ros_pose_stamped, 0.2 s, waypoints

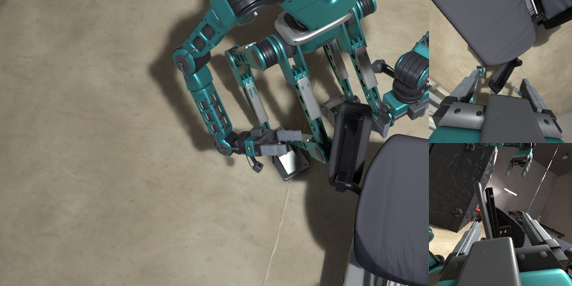R 257 -240 607, 64 67 37, 41 -71 57, 94. L 469 -58 870, 0 0 -100, 0 -100 0, 94. Camera 1008 -641 2202, -47 12 -87, 47 87 -13
right_pose: {position: {x: 0.2572, y: -0.2402, z: 0.6071}, orientation: {x: -0.417, y: -0.373, z: -0.826, w: 0.060}}
right_gripper: {position: 0.0939}
left_pose: {position: {x: 0.4693, y: -0.0580, z: 0.8699}, orientation: {x: 1.000, y: 0.001, z: 0.000, w: 0.000}}
left_gripper: {position: 0.0940}

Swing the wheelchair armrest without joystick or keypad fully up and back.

right_pose: {position: {x: 0.2571, y: -0.2434, z: 0.6051}, orientation: {x: -0.418, y: -0.373, z: -0.826, w: 0.060}}
left_pose: {position: {x: 0.4694, y: -0.0580, z: 0.8698}, orientation: {x: 1.000, y: 0.001, z: 0.000, w: 0.000}}
